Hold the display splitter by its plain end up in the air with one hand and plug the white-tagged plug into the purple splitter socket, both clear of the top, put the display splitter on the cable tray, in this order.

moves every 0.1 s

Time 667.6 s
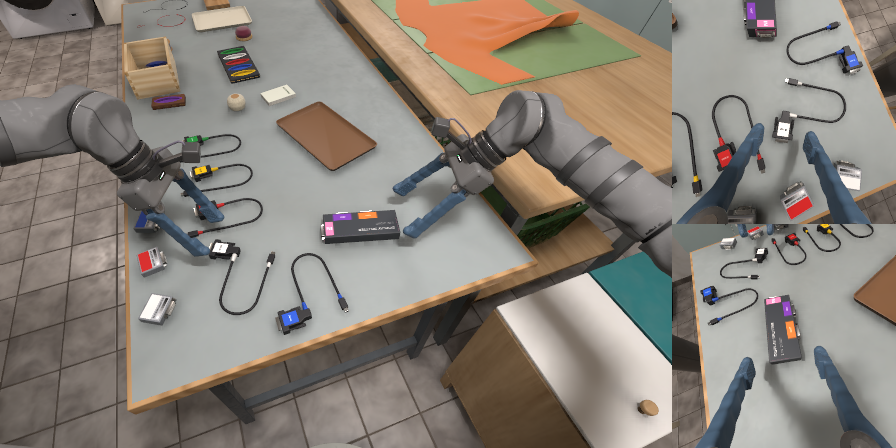C552 R531637365437578495492500600092e613590295 L440637350537593495486500401062e364550294

R498503500
hold
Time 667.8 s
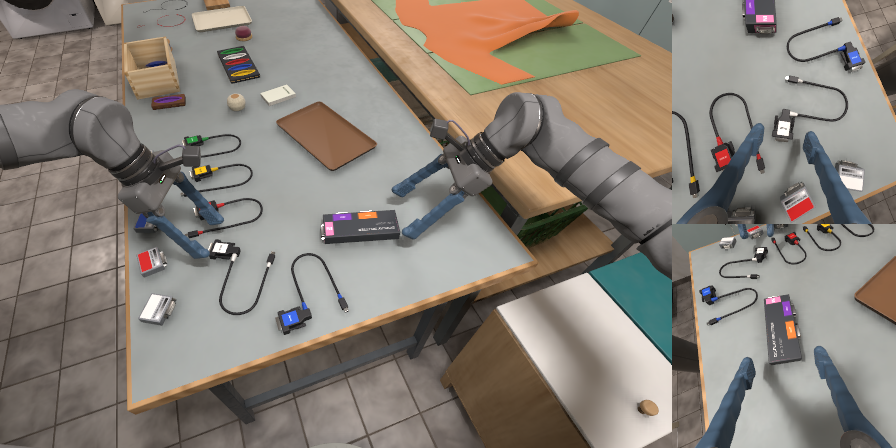C552 R531638365437578495492500600092e612591295 L440638350537593495486500401062e364550294

hold
hold
R495506499500500500490 L503506500500500500495
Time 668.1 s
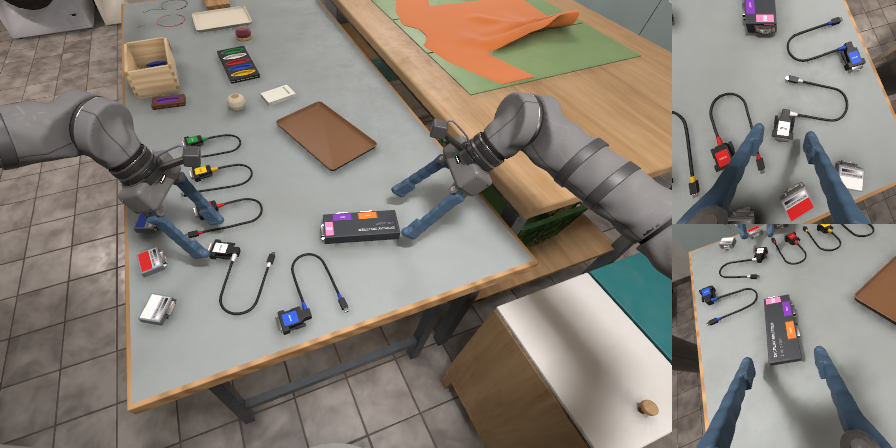C552 R531638365437578495492500600092e612591295 L440638350537593495486500401062e364550294

R491512499 L505512500500499500500
R487518499 L507518499
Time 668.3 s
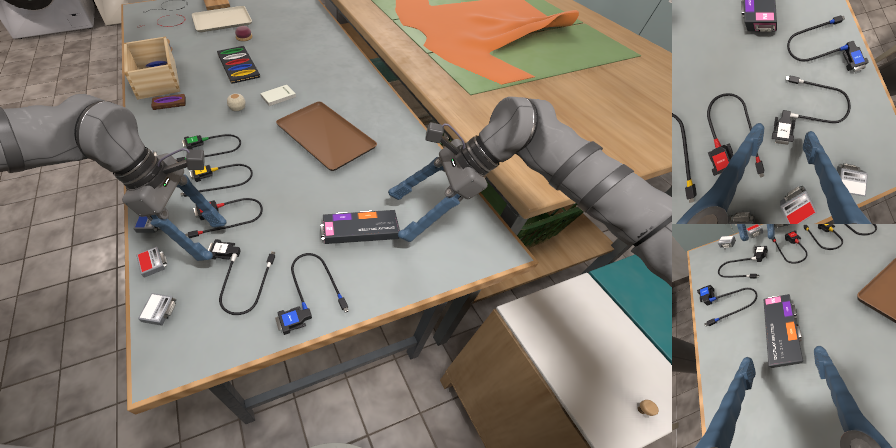C552 R530639364437578495492500600092e611592295 L440640350537593495486500401062e365551295

R486518499 L507519499
R487517499 L507517499
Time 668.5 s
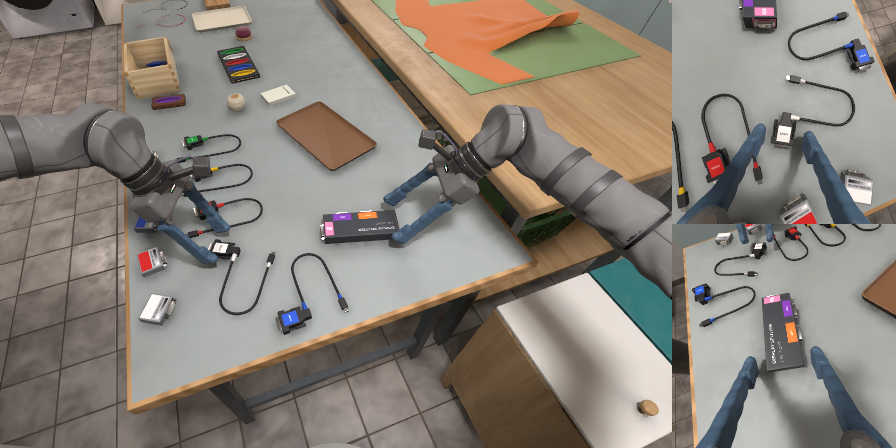C552 R527643364437578495492501600082e610593295 L442643350537593495487500401057e365552296

R488514499 L506514499
R493509499e494508499 L504509499
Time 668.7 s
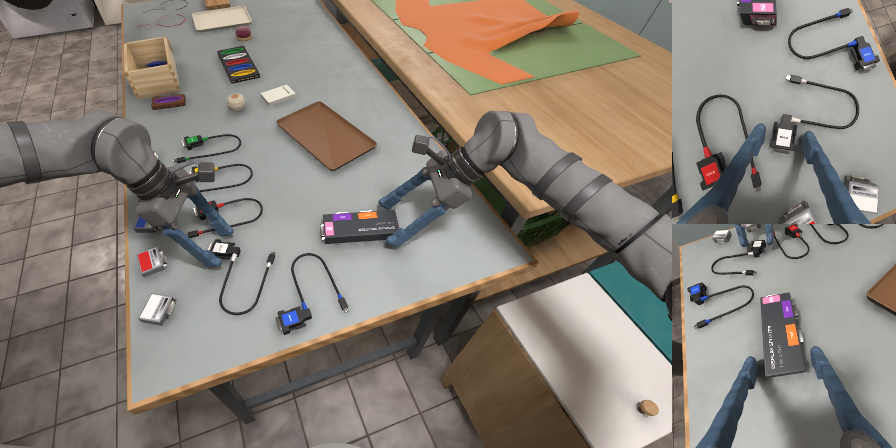C552 R525646364437578495492500600082e608595295 L443647350537593495487500401057e366553297

hold
hold
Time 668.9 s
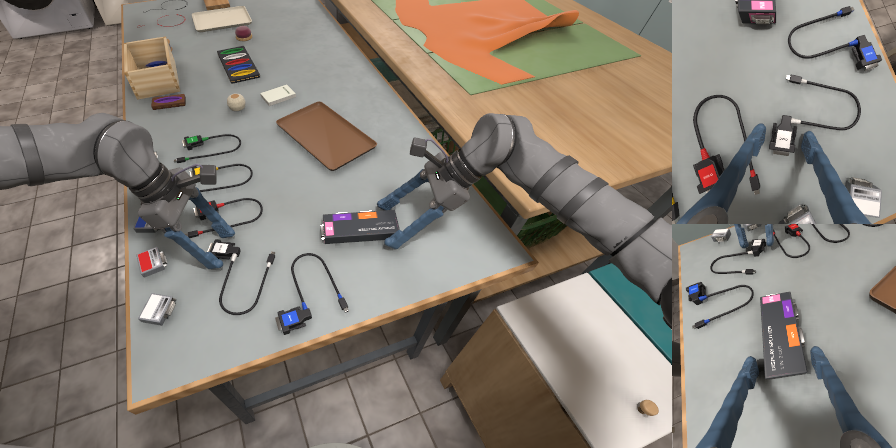C552 R524646364437578495492500600082e607596295 L443647349537593495487500401057e366554297

R500500500501500500460 L500500500500500500460
R500500500500500500460 L500500500500500500460
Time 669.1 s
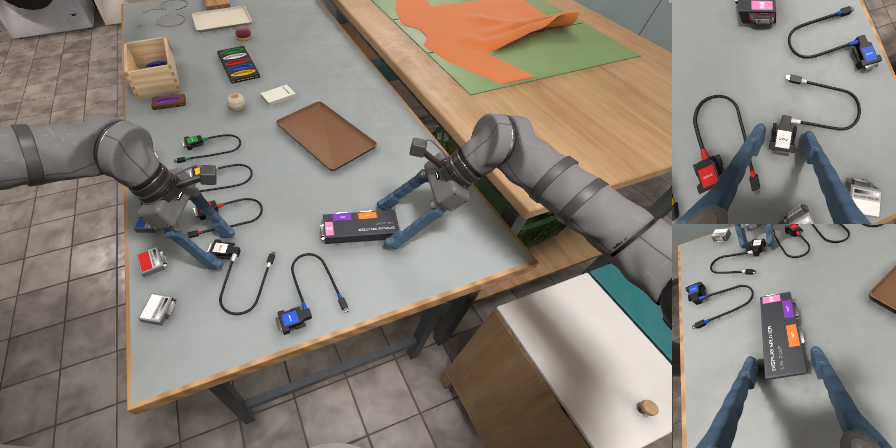C552 R524646364437578495492500600082e607596295 L443647349537593495487500401057e366554297

R500500500500500500460 L500500500500500500460
hold
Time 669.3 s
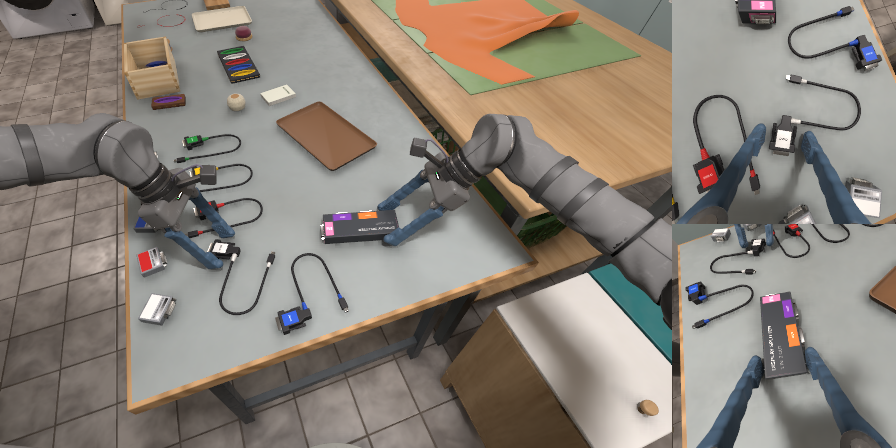C552 R524646364437578495492500600059e607596295 L443647349537593495487500401050e366554297

R500500500500500500460
R500500500500500500490 L500500500500500500461
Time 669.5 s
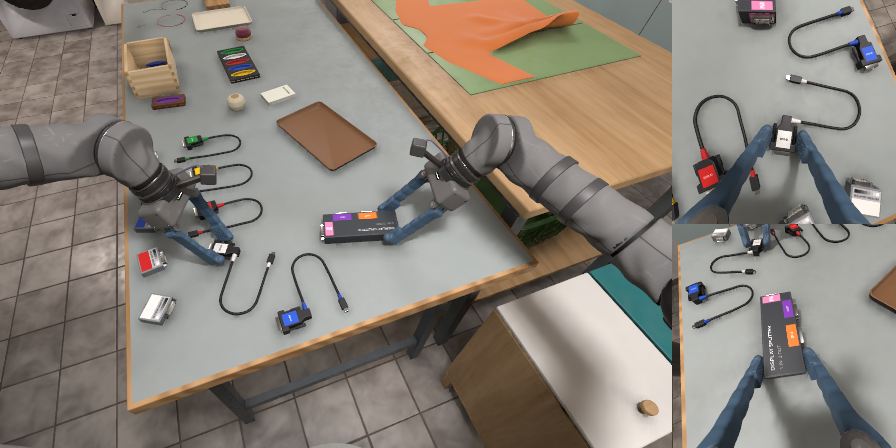C552 R524646364437578495492500600059e607596295 L443647349537593495487500401037e366554297

R500500500500500500490
R500500500500500500490
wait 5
R499493500 L501489502500496500500
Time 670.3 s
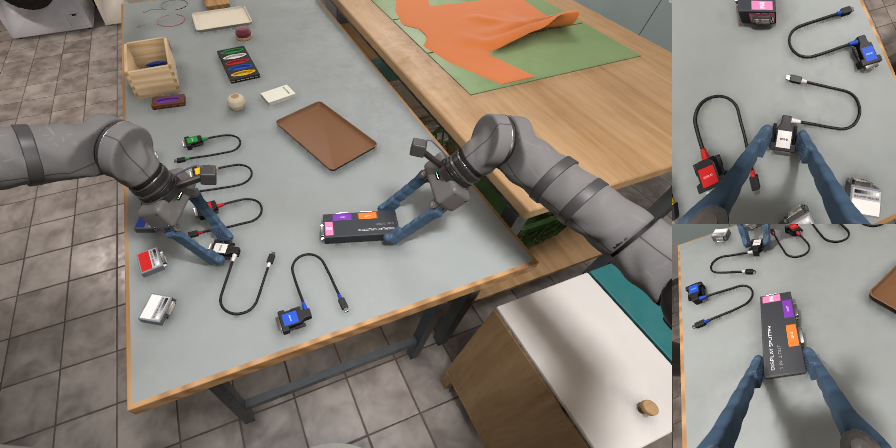C552 R524646364437578495492500600059e607596295 L443647349537593495487500401037e366554297

R499486500 L502477504500492500500
R498477500 L503461507500487500500
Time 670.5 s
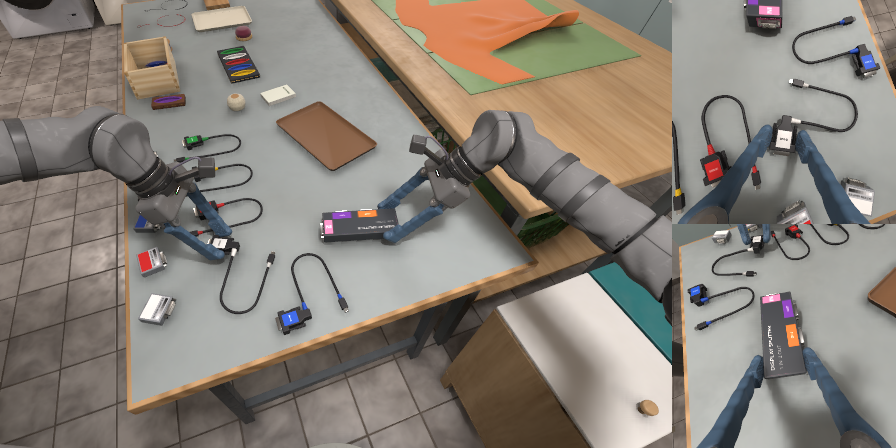C552 R524644364438578495492500600059e608595295 L444643350537593497493500400037e366553296

R498471499500501501500 L504451509500484500500
R498464497 L505443511500481500500
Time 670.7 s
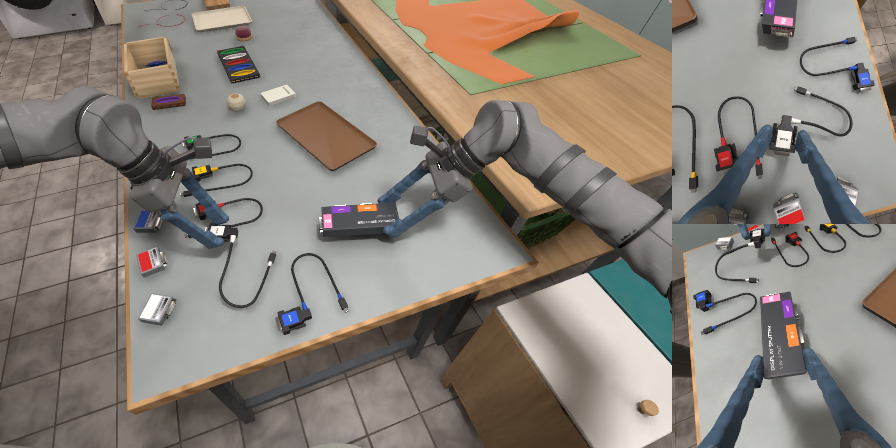C552 R524639364438578495493500600059e608594296 L444634352537593501503500400037e364550294

R499459495500502501500 L507440513500479500500e496477493
R499456493500503501500 L509442517500477500500e501477499
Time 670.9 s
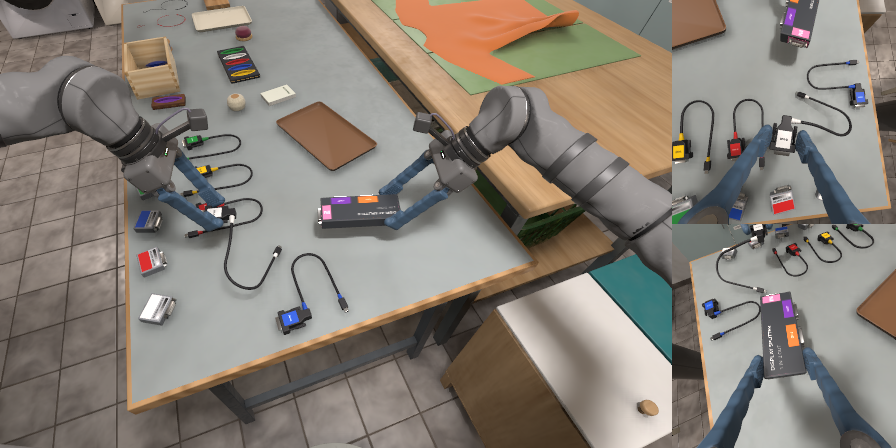C552 R524631363438578497494500600059e610591296 L446623354537593506516500401037e364547293

R499456491500504501500 L511447521500477500500e505478505
R500456489500504501500 L513453525500477500500e510481511
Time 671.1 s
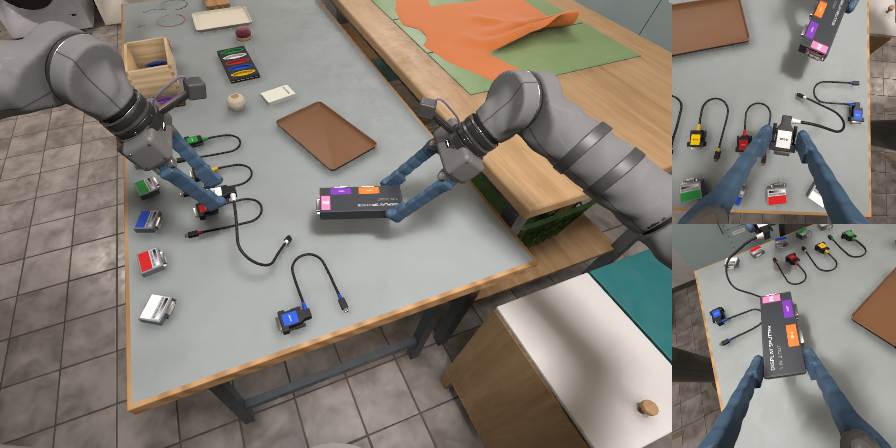C552 R523624361437578498497500600059e612589296 L447614358535593511530500405037e364543293

R500456487499505501500 L516458530500477500500e515482516
R500456486499505501500 L518464534500477500500e519482520
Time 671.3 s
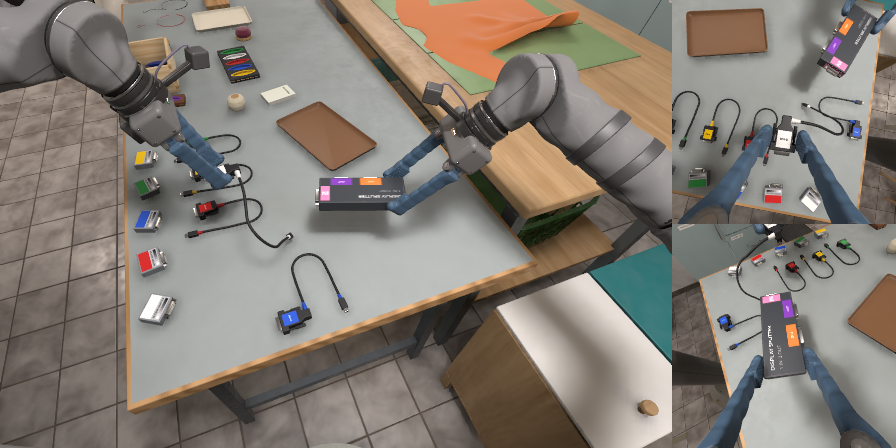C552 R523618359437578500499500600059e614586296 L449608362534593515540500408037e366539296

R499456486499505501500 L519469537500477500500e523483523
R497457486500505501500 L520473539500477500500e527483525
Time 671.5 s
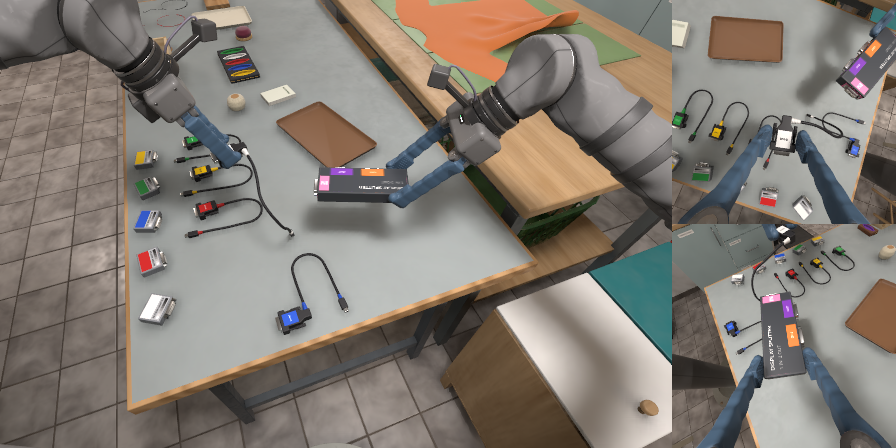C552 R523609356437578502503500600059e616584295 L454601370531593520556500417037e370536300

R494457487500506501500 L522476541501477500500
R489459488500508501500 L523478541501477500500
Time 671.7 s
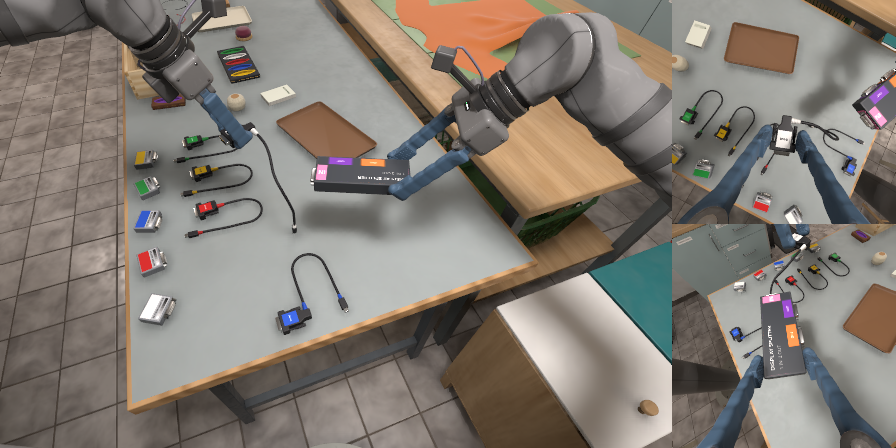C552 R522601354437578505507500600059e617581295 L457597377528593524567500425037e376533305

R482462489500509501500 L525479539501477500500
R472469491500510501500e486496514 L528481533501477500500
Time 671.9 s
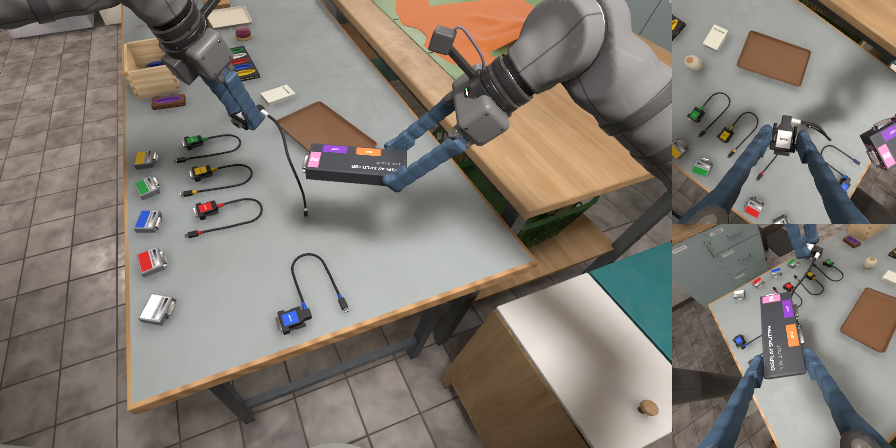C552 R519595352438578508513500599059e617579297 L462594384524593528576500436037e382531310

R465476494500510501500 L533483525501477500500
R461486498500510501500 L541487511501478500500
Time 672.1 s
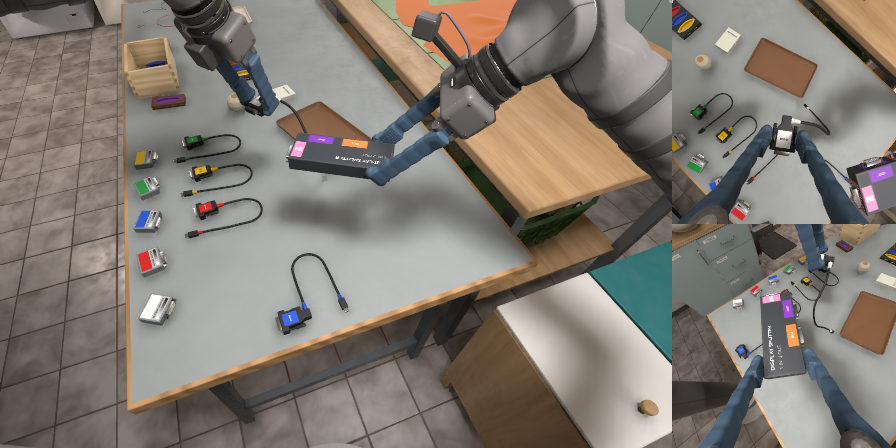C552 R512591351439578512520500598059e614579300 L468591388520593531585500447037e389528314

R460492500500510501500 L547491495501479500500
R464496501500509501500 L544495479501483500500
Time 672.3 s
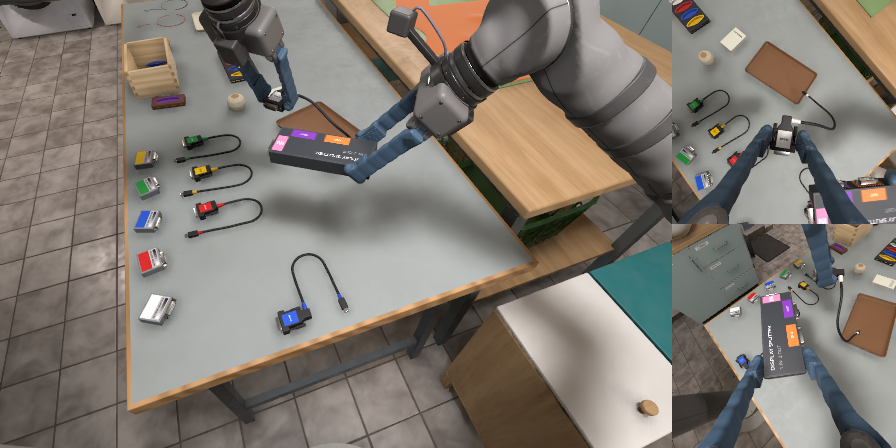C552 R505590351439578516526500597059e609579303 L476589387516593534591500458037e395526317

R469497502500507501500 L534498469500487500500
R476498501500505501500 L517500469500492500500
